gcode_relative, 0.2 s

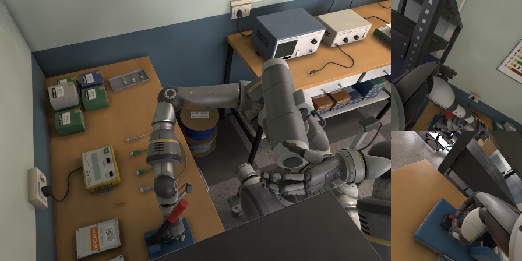R 634 81 44, 3 0 -100, 3 100 0, 0, tips 15 31 90, 16 45 91, 6 37 54, -8 34 48, -18 34 44. L 437 167 546, 54 -79 -30, -83 -55 -7, 81, tips 13 10 103, 18 -89 104, 3 -89 105, -11 -90 102, -24 -88 86. Camera 690 371 1004, -22 -57 -79, -93 36 1

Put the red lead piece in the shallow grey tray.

T1 G91 G1 X-11.7 Y-20.0 Z6.5
T2 G91 G1 X0.0 Y0.1 Z0.0
